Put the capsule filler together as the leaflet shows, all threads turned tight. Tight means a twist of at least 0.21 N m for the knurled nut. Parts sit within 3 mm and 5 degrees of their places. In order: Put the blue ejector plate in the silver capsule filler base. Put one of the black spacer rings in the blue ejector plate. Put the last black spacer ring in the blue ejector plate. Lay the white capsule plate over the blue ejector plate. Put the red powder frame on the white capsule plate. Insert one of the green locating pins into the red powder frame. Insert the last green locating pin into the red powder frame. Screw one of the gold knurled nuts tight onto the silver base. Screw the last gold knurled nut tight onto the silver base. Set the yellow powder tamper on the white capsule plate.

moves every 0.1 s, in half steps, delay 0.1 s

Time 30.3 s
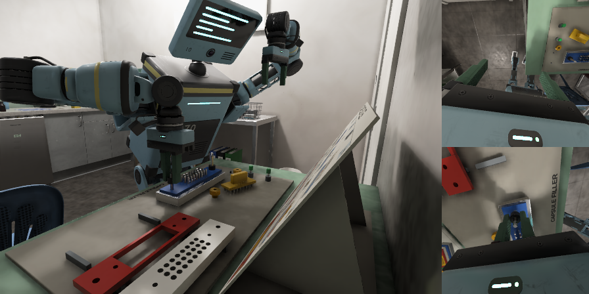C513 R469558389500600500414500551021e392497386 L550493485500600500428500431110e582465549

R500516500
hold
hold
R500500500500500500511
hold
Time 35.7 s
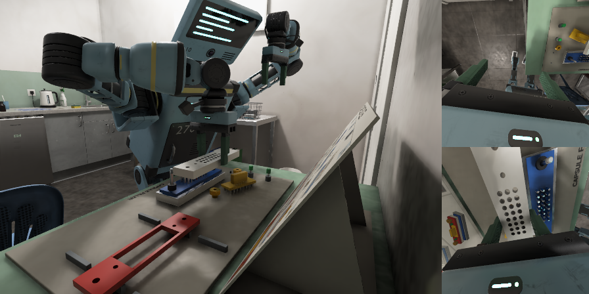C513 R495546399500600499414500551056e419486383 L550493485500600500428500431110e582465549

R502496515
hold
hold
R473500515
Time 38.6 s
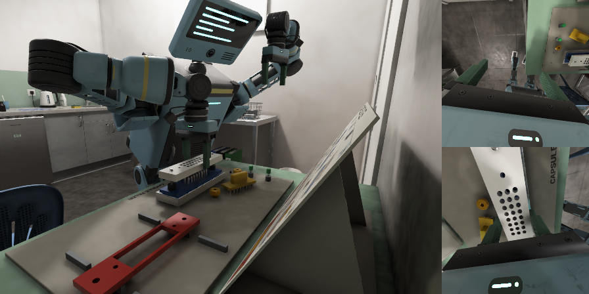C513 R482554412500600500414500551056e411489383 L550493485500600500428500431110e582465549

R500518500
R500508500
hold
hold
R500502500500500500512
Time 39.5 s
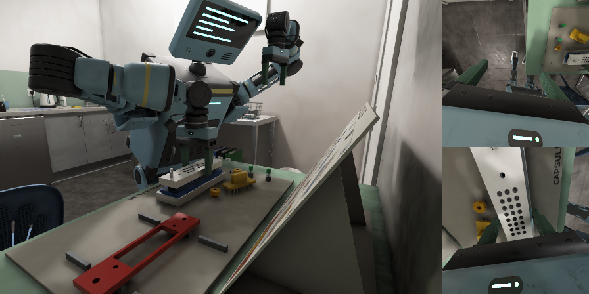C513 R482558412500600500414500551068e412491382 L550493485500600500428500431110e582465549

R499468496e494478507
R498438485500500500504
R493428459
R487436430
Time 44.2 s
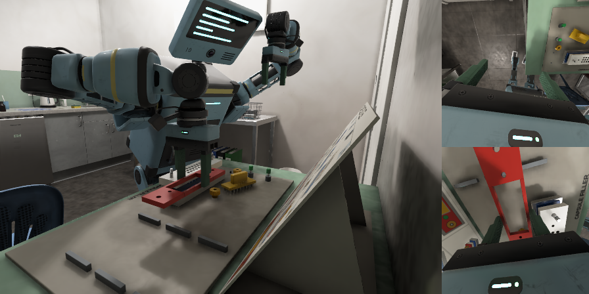C513 R485551377500600499414500551055e408492383 L550493485500600500428500431110e582465549

R539476598e547470503
R535478589e545470504
R528482570
R518488547
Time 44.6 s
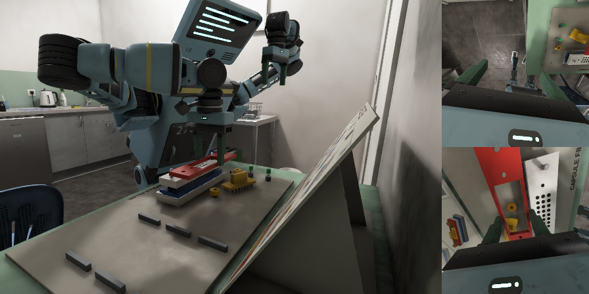C513 R493546398500600499414500551055e417486383 L550493485500600500428500431110e582465549

hold
hold
R501500498
R500500500
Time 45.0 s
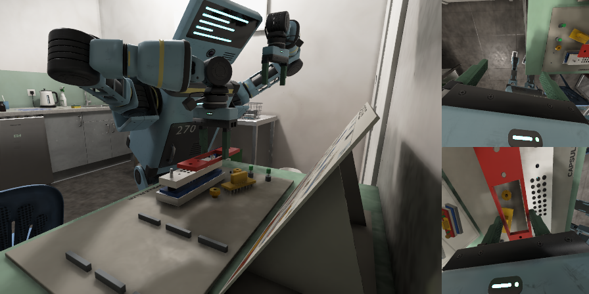C513 R495544404500600500414500551055e421484384 L550493485500600500428500431110e582465549

R485500508
R460500524
R443500534
R438502535
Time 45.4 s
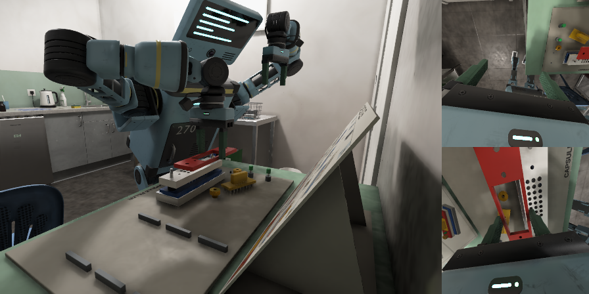C513 R492544406500600500414500551055e418485384 L550493485500600500428500431110e582465549

R456506525
R480512511e485500502
R495516503
R500516500
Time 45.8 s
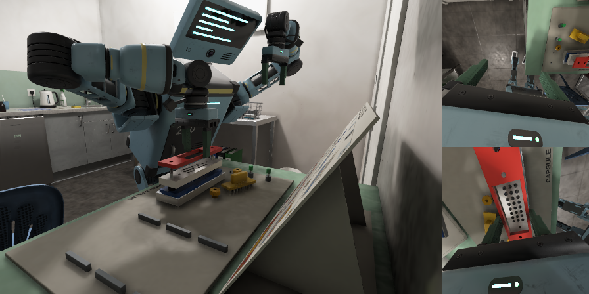C513 R482546412500600500414500551055e410486384 L550493485500600500428500431110e582465549

R500516500
R501516498
R501512496
R501508496
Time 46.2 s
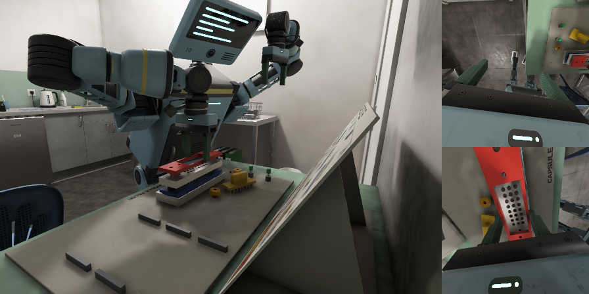C513 R482549412500600500414500551055e411487384 L550493485500600500428500431110e582465549

R500506500
R499504504
R498504506
hold
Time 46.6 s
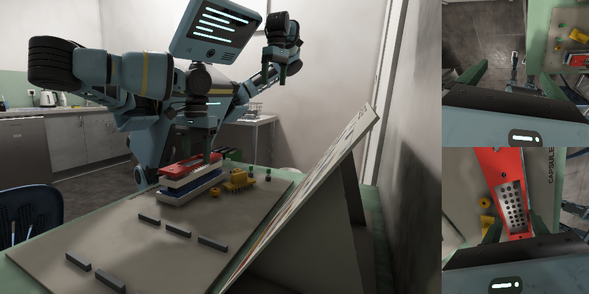C513 R482550412500600500414500551055e411488383 L550493485500600500428500431110e582465549

R500502500
R501504498
R501504496
hold
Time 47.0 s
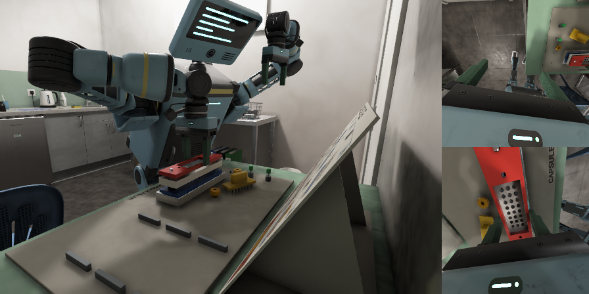C513 R482551412500600500414500551055e411488383 L550493485500600500428500431110e582465549

hold
hold
R500504500
R500510500
hold
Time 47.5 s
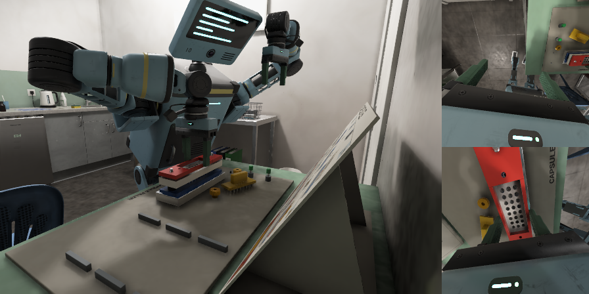C513 R482552412500600500414500551055e411489383 L550493485500600500428500431110e582465549

hold
hold
R500502500500500500513
hold
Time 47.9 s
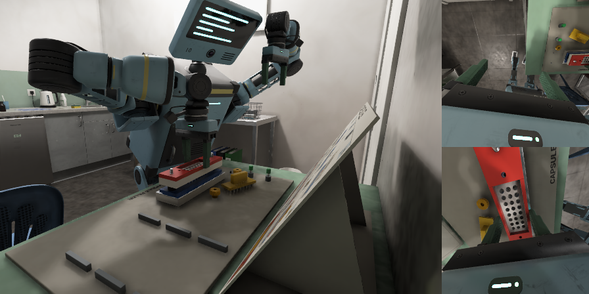C513 R482553412500600500414500551055e411489383 L550493485500600500428500431110e582465549

hold
hold
R502482501
R507450504
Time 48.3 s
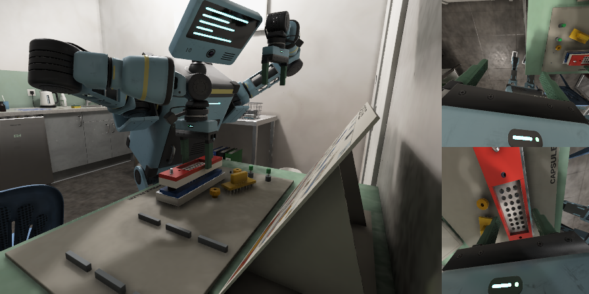C513 R482553412500600500414500551068e411489383 L550493485500600500428500431110e582465549

R525436515500486500500e525464507
R554442530500462500500e560462507
R578462541500442500460e591468509
R592484549500432500500e607480511
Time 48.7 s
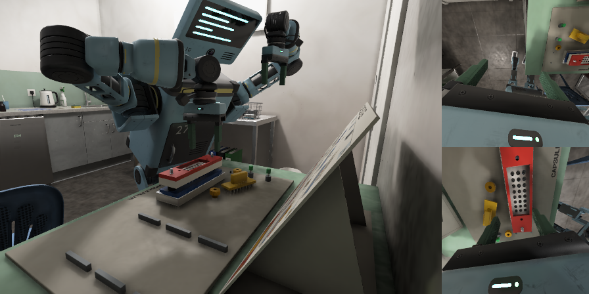C513 R490541416500600500406500534066e417483384 L550493485500600500428500431110e582465549

R596504552500432500500e614494516
R594516551500432500500e611506519
R590532548500434500500e606518522
R583550544500442500500e597530523
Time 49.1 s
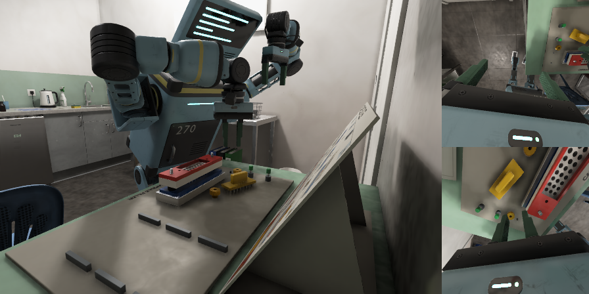C513 R511542427500600500401500484028e441481388 L550493485500600500428500431110e582465549

R569556536500452500500e579532522
R553550527500464500500
R532534517501478498500
R515516506501490498500
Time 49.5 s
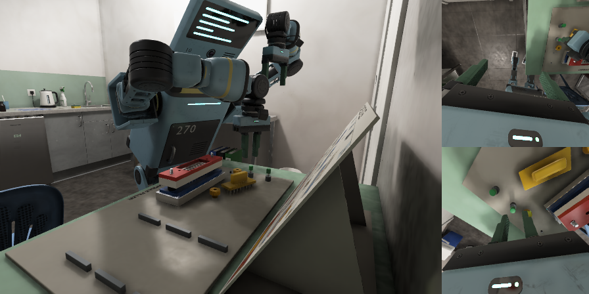C513 R524553434499600500412499453028e459487393 L550493485500600500428500431110e582465549

hold
R500500500
hold
R498510499
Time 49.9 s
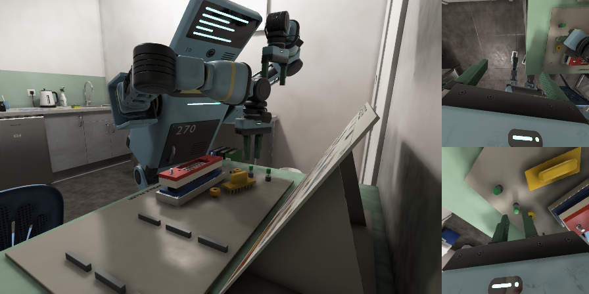C513 R525554435500600500413500451028e461489393 L550493485500600500428500431110e582465549

R499528498
R499538498
R499540498
R499530498
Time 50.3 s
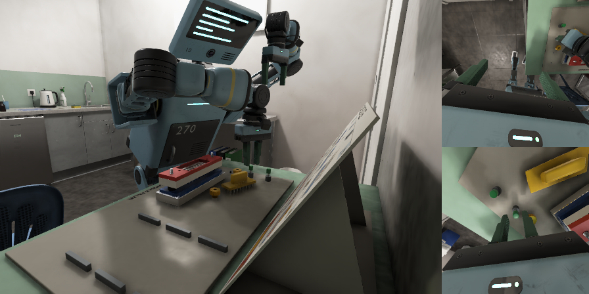C513 R525560434500600500413500451028e461491392 L550493485500600500428500431110e582465549

hold
R500502500
hold
hold
R500500500500500500472
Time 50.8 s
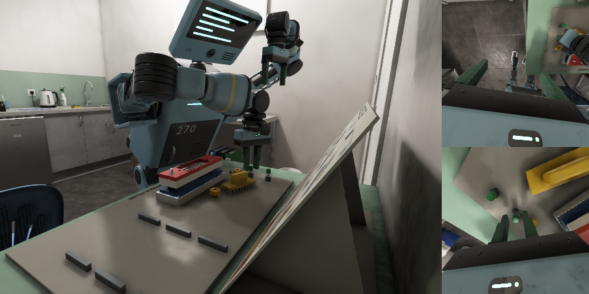C513 R525563434500600500413500451028e462493392 L550493485500600500428500431110e582465549

hold
hold
hold
hold
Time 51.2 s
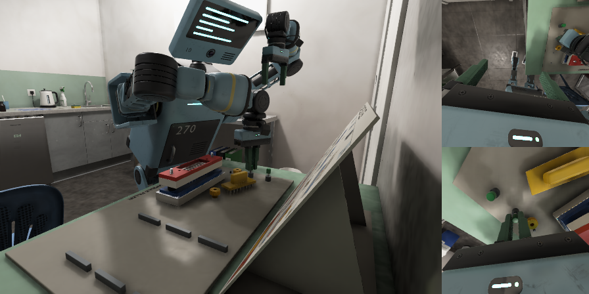C513 R525563434500600500413500451012e462493392 L550493485500600500428500431110e582465549

hold
R498478499
R498442499
R487410496500496500500e479450502
R465398490500486500500e457442496
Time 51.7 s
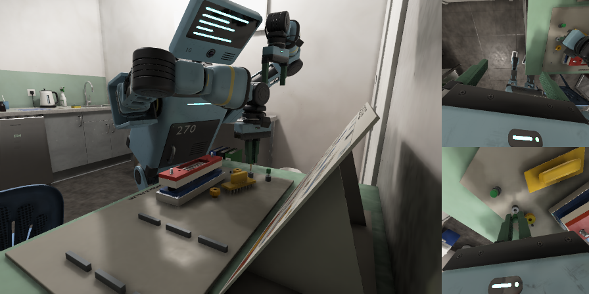C513 R524555434500600500413500451012e461491392 L550493485500600500428500431110e582465549

R439404481500474500500e435454486
R416420474500464500500
R401446468500458500500
R389480465499454502500
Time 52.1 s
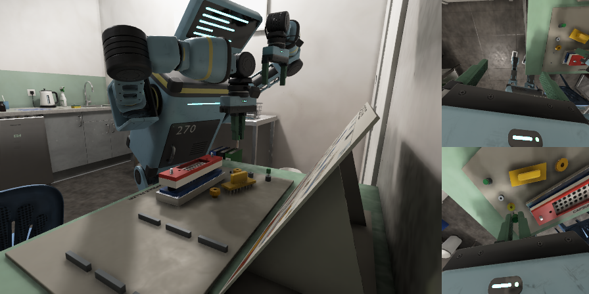C513 R513537430500600500423500437012e447481389 L550493485500600500428500431110e582465549

R397508467499456502500e399524474
R416526474499464502500e416524482
R447526483499478502500
R477514492499490502500
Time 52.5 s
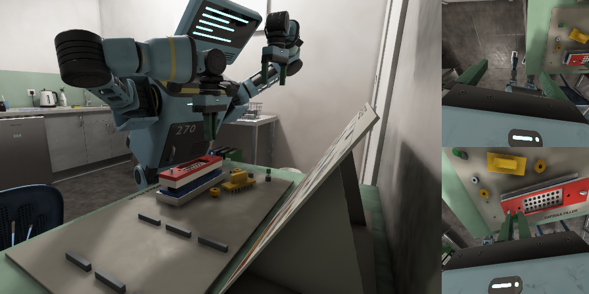C513 R490537423500600500447500415012e426485384 L550493485500600500428500431110e582465549

R496504499
hold
hold
R499516502
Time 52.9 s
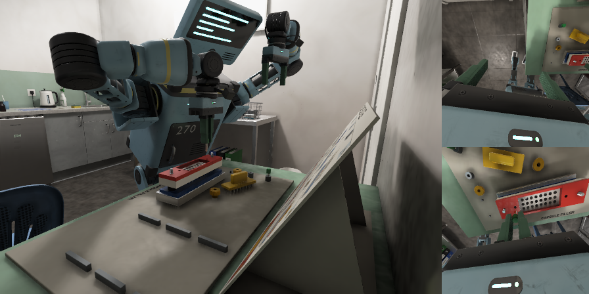C513 R489538423500600500449499414012e423486383 L550493485500600500428500431110e582465549

R499528502
R500526500
R500516500
R502510501
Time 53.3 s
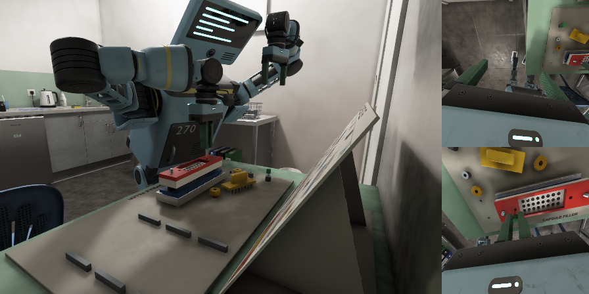C513 R489543423500600500449500414012e423489383 L550493485500600500428500431110e582465549

R502506499
R503506497
R503506497
R502506501
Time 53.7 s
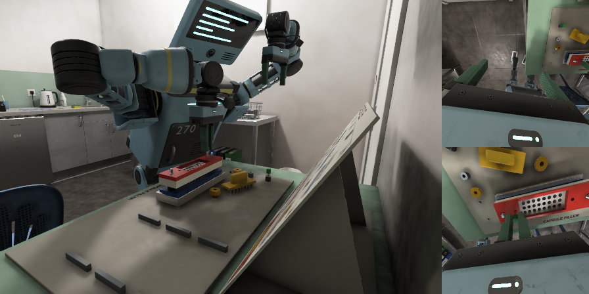C513 R489544423500600500449499414012e424490382 L550493485500600500428500431110e582465549

R499506502
hold
hold
hold
R500514500
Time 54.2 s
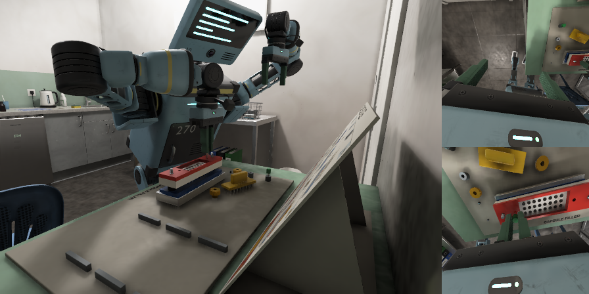C513 R489545423500600500449500414012e424490382 L550493485500600500428500431110e582465549

R500528500
R498528499
R500518500
R500508500
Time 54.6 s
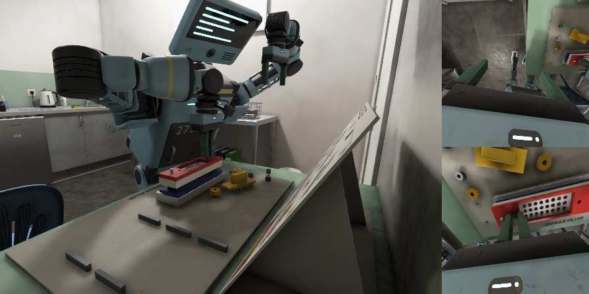C513 R489550423500600500449500414012e424492382 L550493485500600500428500431110e582465549

hold
hold
R500500500500500500510
hold
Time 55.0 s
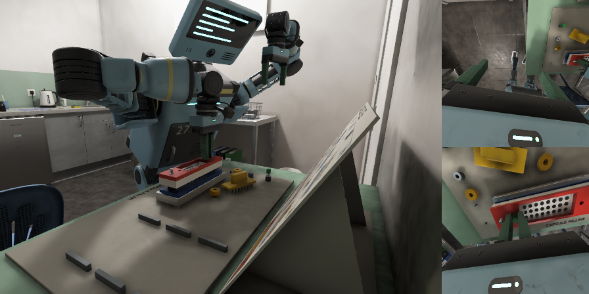C513 R489551423500600500449500414012e424493382 L550493485500600500428500431110e582465549

hold
hold
R504480501
R512444501e508466508
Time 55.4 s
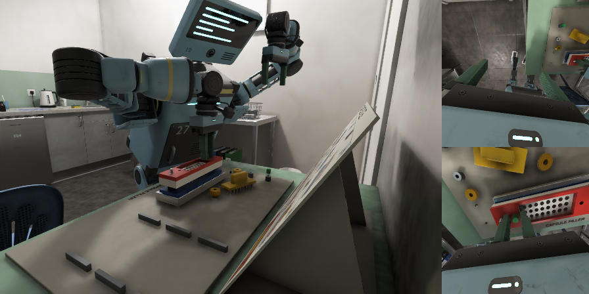C513 R489551423500600500449500414022e424493382 L550493485500600500428500431110e582465549

R541442503500500500506
R585478507
R614516509
R622534509e610512523
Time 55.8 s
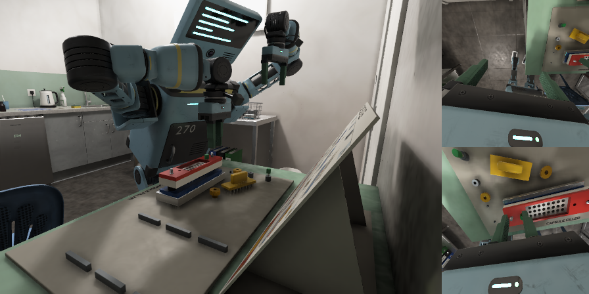C513 R499542424500600500449500414028e433488384 L550493485500600500428500431110e582465549

R621540511e610516531
R620540511e606518538
R609536510e594518541
R592532507
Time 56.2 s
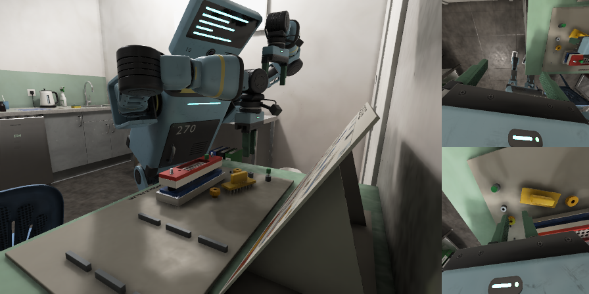C513 R524549426499600500449499414028e456491390 L550493485500600500428500431110e582465549

R561522505501500498500
R527510501
R506502500
hold
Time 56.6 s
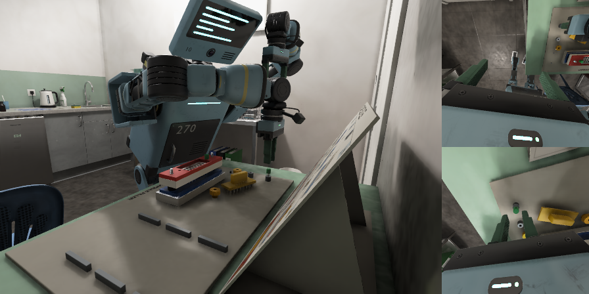C513 R538554427499600500449500414028e468494396 L550493485500600500428500431110e582465549

hold
R501518498
R499536496
R499544496
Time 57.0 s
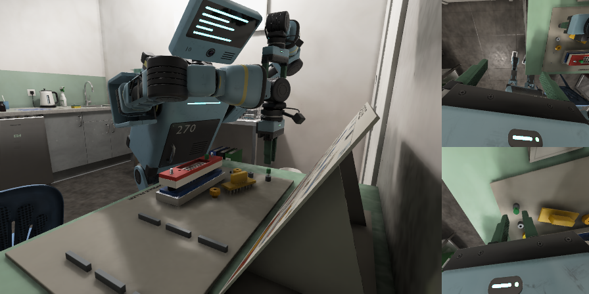C513 R538555427500600500449500414028e468495396 L550493485500600500428500431110e582465549

R499536498
R500522500
hold
hold
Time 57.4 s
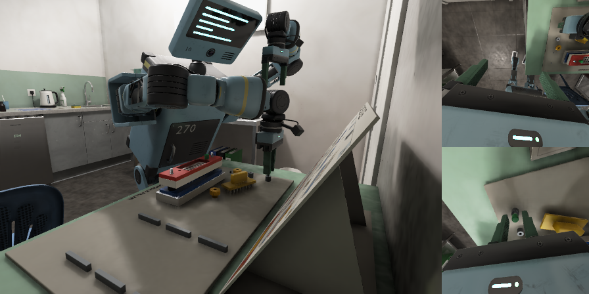C513 R538563427500600500449500414028e468499395 L550493485500600500428500431110e582465549

hold
R500500500500500500471
hold
hold
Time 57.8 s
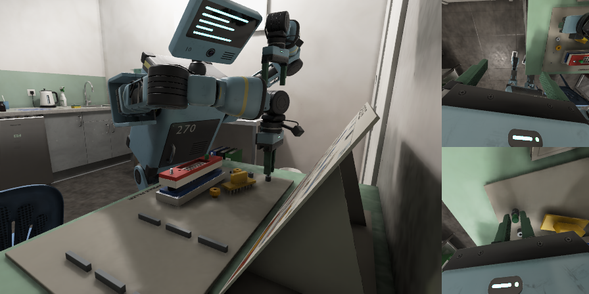C513 R538563427500600500449500414014e468499395 L550493485500600500428500431110e582465549

hold
R500480500
R498448499
R489418495
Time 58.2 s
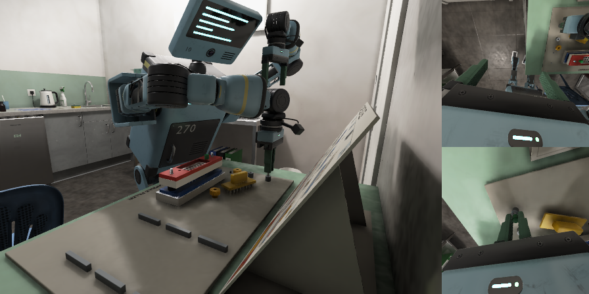C513 R538560426500600500449500414012e468498395 L550493485500600500428500431110e582465549

R470406487
R447414475e447452481
R425436464e425462471
R409460456
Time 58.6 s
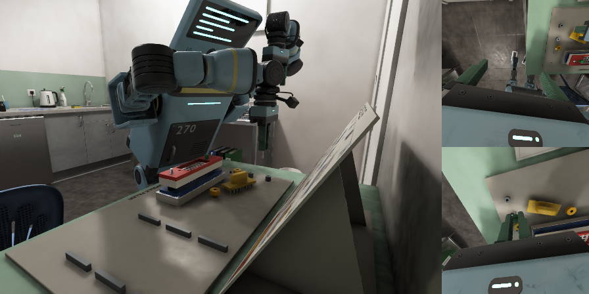C513 R530542423500600500449500414012e461489393 L550493485500600500428500431110e582465549

R401474451
R400490451
R398498450e393506474
R400502451
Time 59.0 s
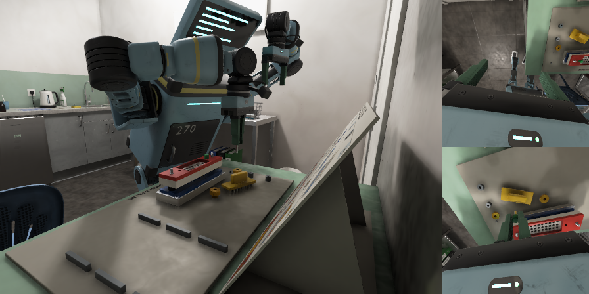C513 R509537412500600500449500414012e440487385 L550493485500600500428500431110e582465549

R400504451
R398506450499500502500
R400504451e387520503
R409502456e399516511
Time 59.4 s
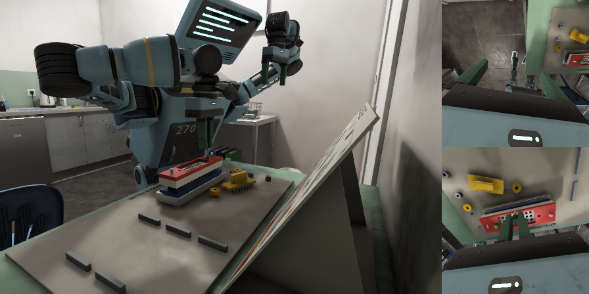C513 R487538402500600500449500414012e416491382 L550493485500600500428500431110e582465549

R427502465
R452502478
R480502490
hold
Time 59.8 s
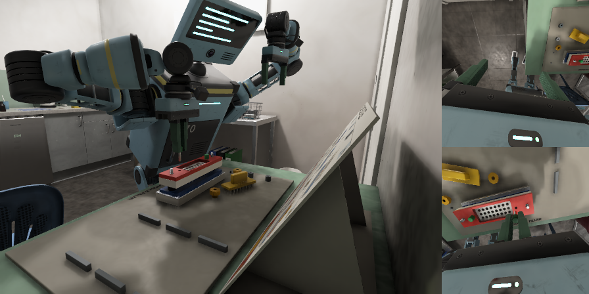C513 R473538395500600500449500414012e398495385 L550493485500600500428500431110e582465549

hold
hold
R499514502
R498528501
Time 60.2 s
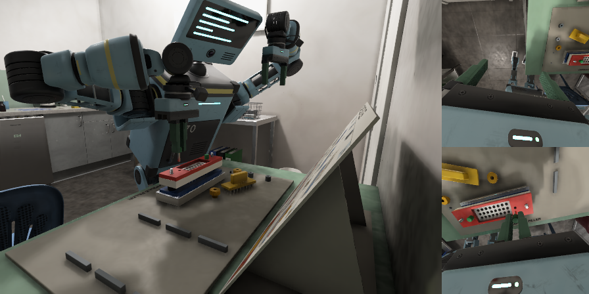C513 R473539395499600500449499414012e398495385 L550493485500600500428500431110e582465549

R498526501
R500516500
R502508499
R504506499
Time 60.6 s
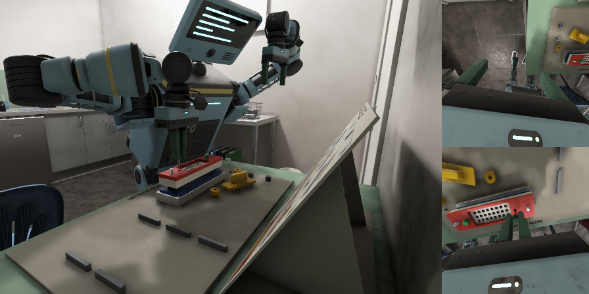C513 R473543396499600500449500414012e397497384 L550493485500600500428500431110e582465549

R504506499
R502506499
R501506498
R498506499
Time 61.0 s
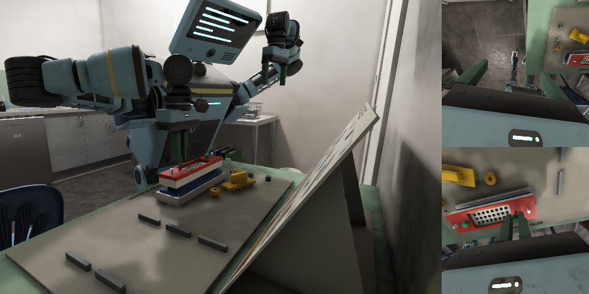C513 R473545395499600500449500414012e398497384 L550493485500600500428500431110e582465549

R498506501
hold
R500500500
hold
R500502500
R500514500
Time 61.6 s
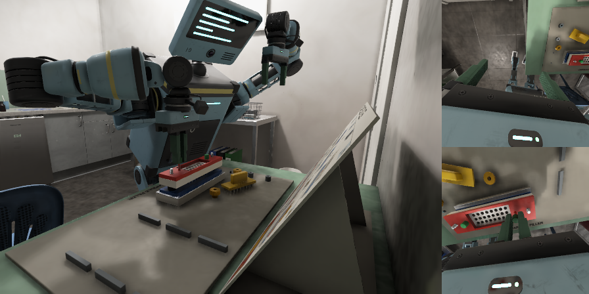C513 R473545395499600500449500414012e397498384 L550493485500600500428500431110e582465549

R500526500
R500526500
R500518500
R500508500
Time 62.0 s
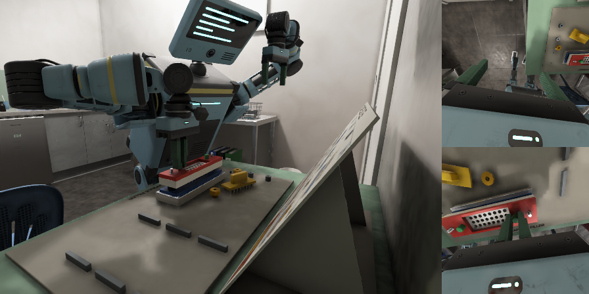C513 R473549395499600500449500414012e397499384 L550493485500600500428500431110e582465549

hold
R500500500
hold
R500500500500500500510
hold
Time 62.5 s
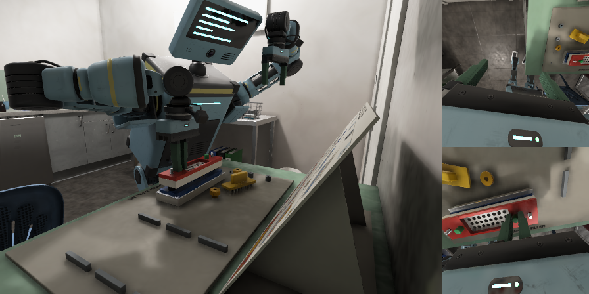C513 R473551396499600500449500414012e397500384 L550493485500600500428500431110e582465549

hold
hold
R501496498
R506470500500498500500
R516446500500496500500e519470499
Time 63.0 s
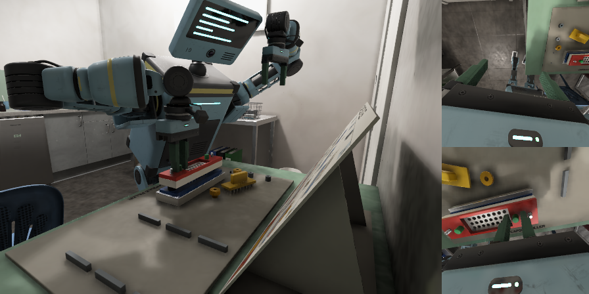C513 R473550395499600500449500414022e397500384 L550493485500600500428500431110e582465549

R548464501500484500500
R579504499500474500524
R585544499500472500500
R575564498500476500500
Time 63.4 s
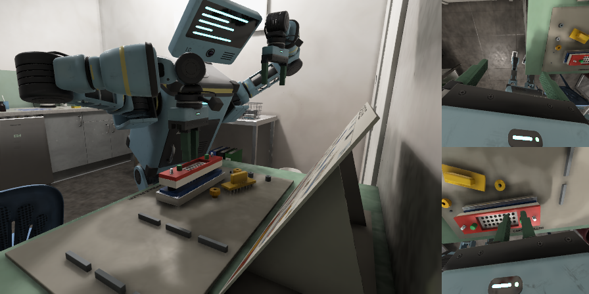C513 R483544395499600500459500409026e407495382 L550493485500600500428500431110e582465549

R554564499500482500500
R537552500498488499500
R519530499499494498500
hold
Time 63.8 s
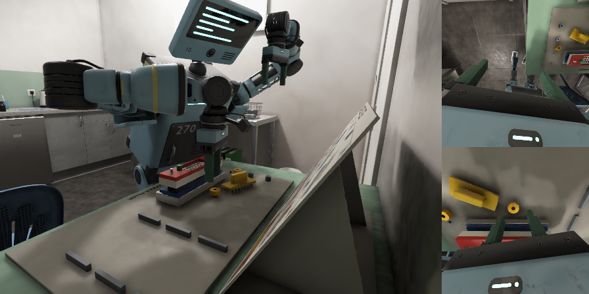C513 R495557395499600500472499404046e420500381 L550493485500600500428500431110e582465549

R500500500
hold
hold
hold
